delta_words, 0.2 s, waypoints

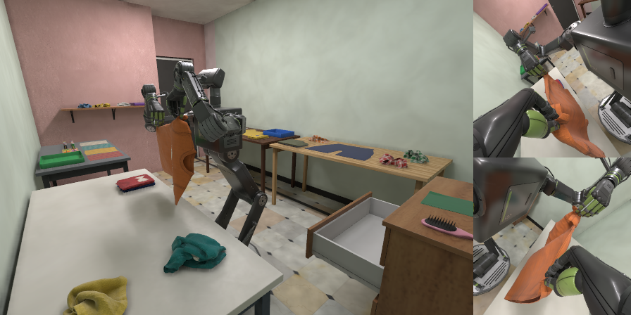R -444 169 1336, -2 100 -2, 61 0 -79, 0, tips 16 40 125, 21 52 126, 5 49 126, -13 47 121, -28 49 110. L -270 100 1114, -1 100 -2, 62 -1 -79, 0, tips 14 -38 125, 21 -52 126, 5 -53 127, -13 -47 121, -28 -49 110. Base. Camera 1370, -1 27 96, 100 2 0

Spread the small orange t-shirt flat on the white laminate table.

R left 12 down 6 near 10 tipaway 0t505540478i498477489m500488493r500500500l500500500 L left 13 down 6 near 9 tipleft 1t506457476i498523488m500515492r500500500l500499500 B500500500
